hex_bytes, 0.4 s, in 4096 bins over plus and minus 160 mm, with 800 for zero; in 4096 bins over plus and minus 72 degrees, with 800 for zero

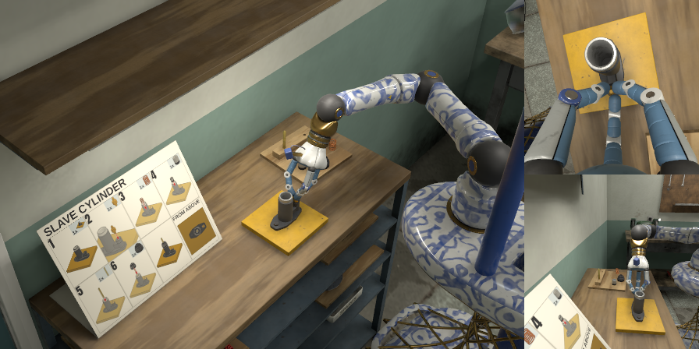R 96 1298 1364, -33 87 -36, -15 33 93, 8, tips 0 -11 147, 10 3 146, -8 11 146. Camera 1381, 0 67 74, 100 0 0

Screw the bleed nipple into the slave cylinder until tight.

7FE8098007FC809D55FFF800800800800800800800800800
